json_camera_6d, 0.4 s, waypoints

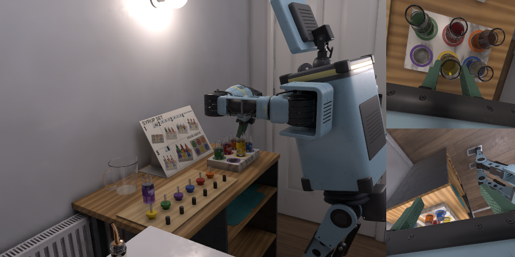R 588 -117 1767, -13 99 8, 68 15 -71, 110. L 241 28 1608, -20 88 43, 57 -25 78, 37. Base. Camera 1470, -5 -96 -26
{"right": {"position": [0.588, -0.117, 1.767], "rotation": [0.718, 0.037, 0.696, 0.684, 0.151, -0.714], "gripper": 0.110}, "left": {"position": [0.241, 0.028, 1.608], "rotation": [-0.797, -0.405, 0.448, 0.568, -0.252, 0.783], "gripper": 0.037}, "base": [0.000, 0.000, 0.000]}

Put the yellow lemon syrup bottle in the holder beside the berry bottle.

{"right": {"position": [0.588, -0.118, 1.767], "rotation": [0.717, 0.037, 0.696, 0.684, 0.152, -0.714], "gripper": 0.110}, "left": {"position": [0.242, 0.037, 1.611], "rotation": [-0.801, -0.403, 0.443, 0.562, -0.252, 0.787], "gripper": 0.027}, "base": [0.000, 0.000, 0.000]}
